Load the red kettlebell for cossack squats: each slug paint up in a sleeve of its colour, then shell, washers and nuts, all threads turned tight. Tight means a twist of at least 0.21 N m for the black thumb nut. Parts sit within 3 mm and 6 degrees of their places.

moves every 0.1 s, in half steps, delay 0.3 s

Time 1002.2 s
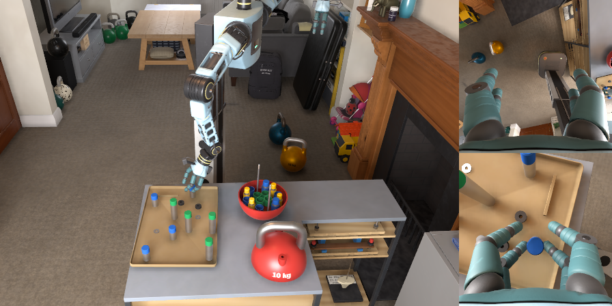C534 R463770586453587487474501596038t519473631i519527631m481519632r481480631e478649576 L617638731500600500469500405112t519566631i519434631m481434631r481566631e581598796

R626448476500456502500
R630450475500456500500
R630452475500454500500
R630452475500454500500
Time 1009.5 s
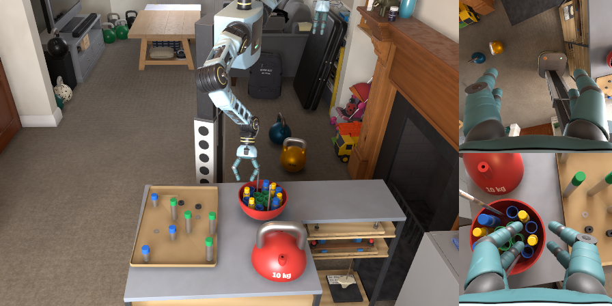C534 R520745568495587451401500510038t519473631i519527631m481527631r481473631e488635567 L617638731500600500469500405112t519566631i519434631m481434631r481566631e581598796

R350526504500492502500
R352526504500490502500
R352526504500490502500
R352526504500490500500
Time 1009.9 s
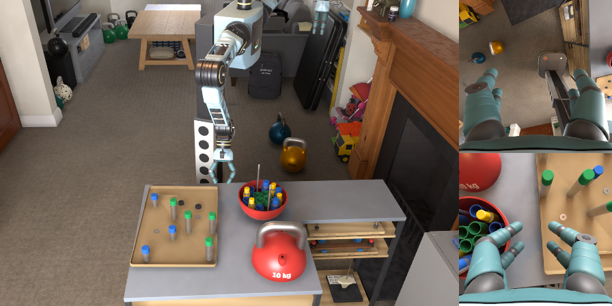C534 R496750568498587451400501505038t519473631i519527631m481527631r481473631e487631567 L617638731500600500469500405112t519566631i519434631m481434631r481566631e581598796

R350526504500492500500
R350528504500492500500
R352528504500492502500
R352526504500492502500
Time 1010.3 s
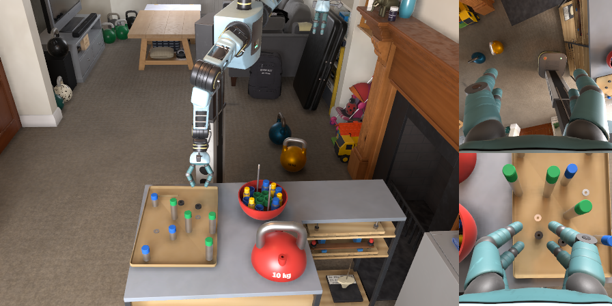C534 R473754569500587451400500500038t519473631i519527631m481527631r481473631e483635569 L617638731500600500469500405112t519566631i519434631m481434631r481566631e581598796

R352526504500492502500
R358526505500492500500
R383532506
R415534504498496502500
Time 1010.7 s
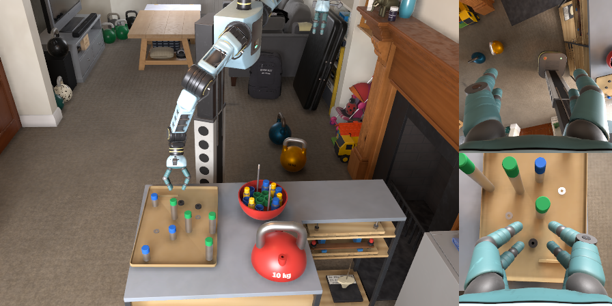C534 R446759569503587452400500495038t519473631i519527631m481527631r481473631e473645577 L617638731500600500469500405112t519566631i519434631m481434631r481566631e581598796

R452528503498498502500
hold
hold
hold
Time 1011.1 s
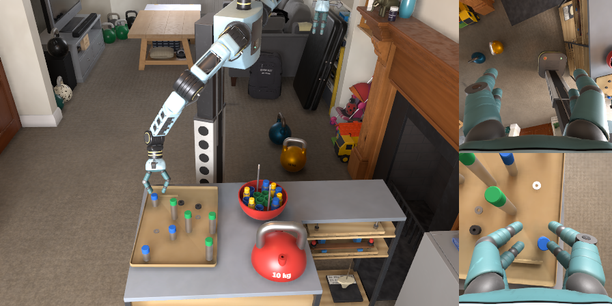C534 R429764569505588452400501491038t519473631i519527631m481527631r481473631e467652585 L617638731500600500469500405112t519566631i519434631m481434631r481566631e581598796

hold
hold
hold
hold
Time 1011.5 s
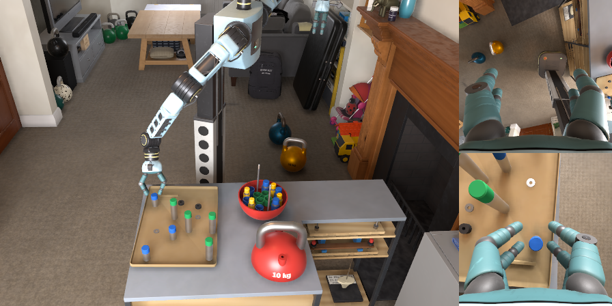C534 R427766570505587451400500491038t519473631i519527631m481527631r481473631e465654587 L617638731500600500469500405112t519566631i519434631m481434631r481566631e581598796

R502500498
hold
hold
R500500500
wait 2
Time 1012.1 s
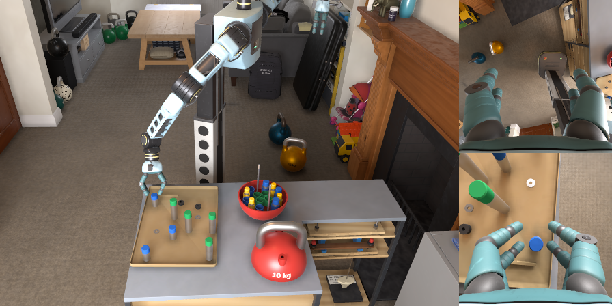C534 R427766569504587451400500491038t519473631i519527631m481527631r481473631e465654587 L617638731500600500469500405112t519566631i519434631m481434631r481566631e581598796

R500512502
R498526502
R498536502
R498538502
R498526502
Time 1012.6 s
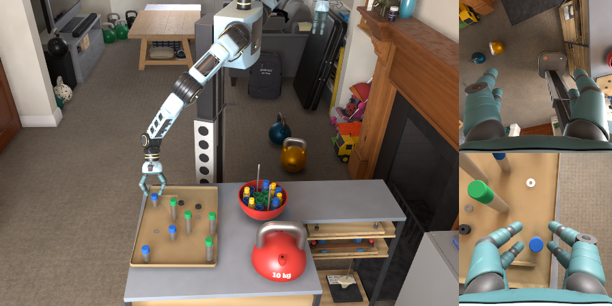C534 R427767569504587451400500491038t519473631i519527631m481527631r481473631e465656588 L617638731500600500469500405112t519566631i519434631m481434631r481566631e581598796

hold
hold
hold
hold
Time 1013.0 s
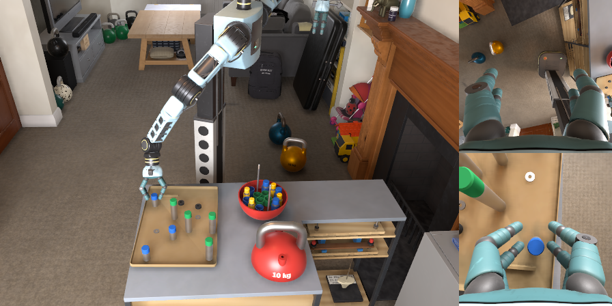C534 R426772569505587451400500491038t519473631i519527631m481527631r481473631e465660592 L617638731500600500469500405112t519566631i519434631m481434631r481566631e581598796

Rm500491500r500509500
hold
hold
hold
Rm500494500r500504500
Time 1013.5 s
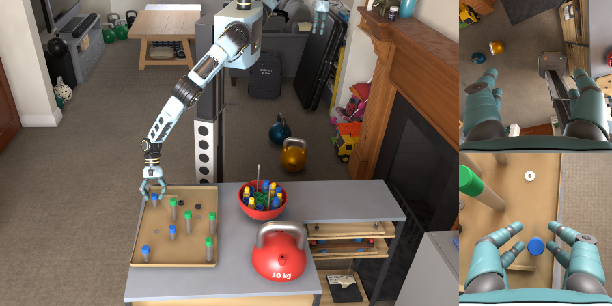C534 R426772569504587451400500491038t519473631i519527631m481524631r481476631e465660593 L617638731500600500469500405112t519566631i519434631m481434631r481566631e581598796

Rm500492499r500506500
Rm500490498r500508500
Rm500489497r500510499
Rm500488496r500511498
R500502500m500487496r500513496
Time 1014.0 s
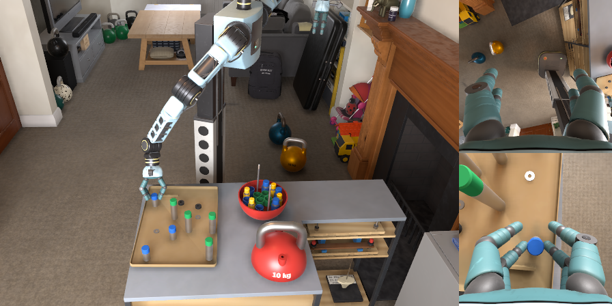C534 R426772569504587451400500491038t519473631i519527631m481520632r481480632e465660592 L617638731500600500469500405112t519566631i519434631m481434631r481566631e581598796

hold
hold
hold
R515482501500494500500
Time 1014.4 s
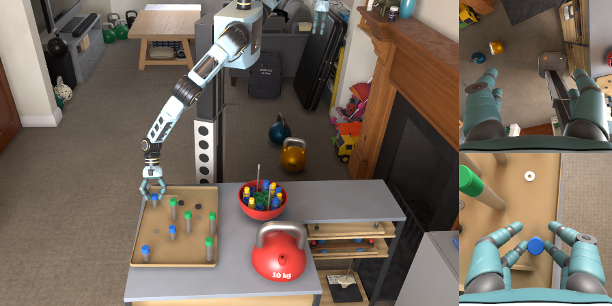C534 R426772569504587451400500491038t519473631i519527631m481520632r481481632e465660593 L617638731500600500469500405112t519566631i519434631m481434631r481566631e581598796

R535466503500484500500
R570454505500466500500
R605454506500450500500
R630454508500438500500
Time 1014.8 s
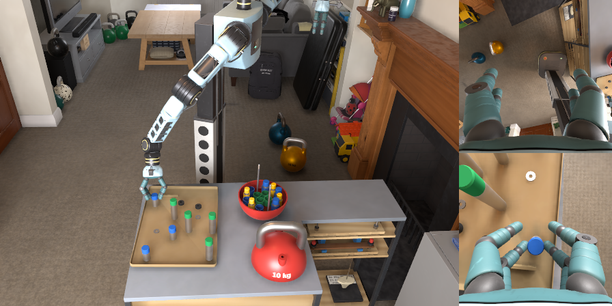C534 R427772570505587452401500489038t519473631i519527631m481520632r481481632e465660592 L617638731500600500469500405112t519566631i519434631m481434631r481566631e581598796

R640456510500432498500
R645456511500428498500
R645458513500428498500
R645458513500428498500
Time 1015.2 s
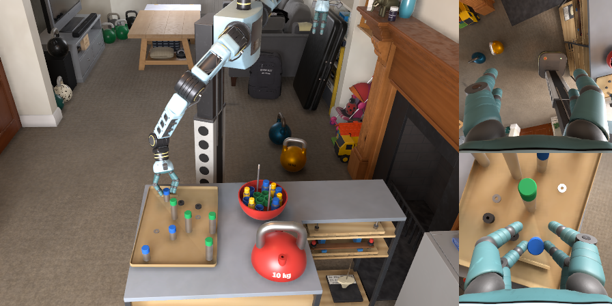C534 R446764571519588455408499460038t519473631i519527631m481520632r481481632e470649580 L617638731500600500469500405112t519566631i519434631m481434631r481566631e581598796

R645458513502428498500
R645458513502428498500
R645458513502428498500
R645458515500426498500
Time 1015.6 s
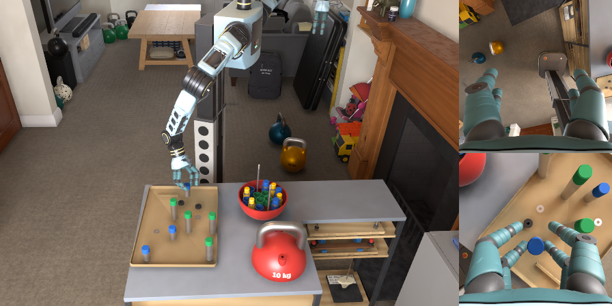C534 R470758573534588466431499428038t519473631i519527631m481520632r481481632e478641573 L617638731500600500469500405112t519566631i519434631m481434631r481566631e581598796

R643456515500426498500
R645456515500426498500
R643456515500426500500
R645456515500426500500
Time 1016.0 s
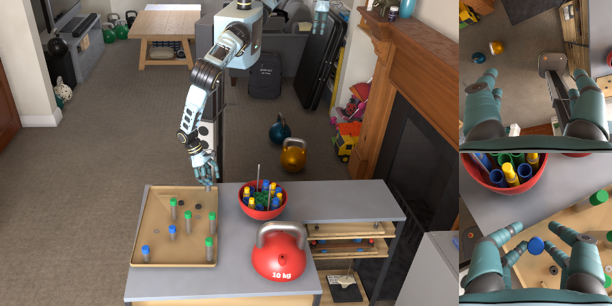C534 R490752575544588480459499409038t519473631i519527631m481520632r481481632e484633569 L617638731500600500469500405112t519566631i519434631m481434631r481566631e581598796

R643458515500426500500
R639470516502428498500
R625486515502434498500
R587516510500454498500
